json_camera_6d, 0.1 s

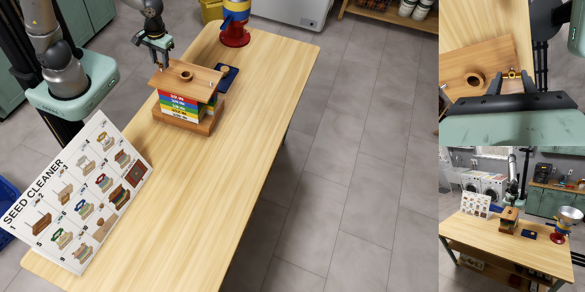R -215 -306 1195, -2 57 82, -85 -43 29, 41. Base. Camera 1052, 1 -57 -82
{"arm": {"position": [-0.215, -0.306, 1.195], "rotation": [-0.520, 0.695, -0.496, -0.854, -0.434, 0.286], "gripper": 0.041}, "base": [0.000, 0.000, 0.000]}

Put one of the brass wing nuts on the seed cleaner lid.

{"arm": {"position": [-0.215, -0.303, 1.200], "rotation": [-0.519, 0.695, -0.497, -0.855, -0.434, 0.285], "gripper": 0.031}, "base": [0.000, 0.000, 0.000]}
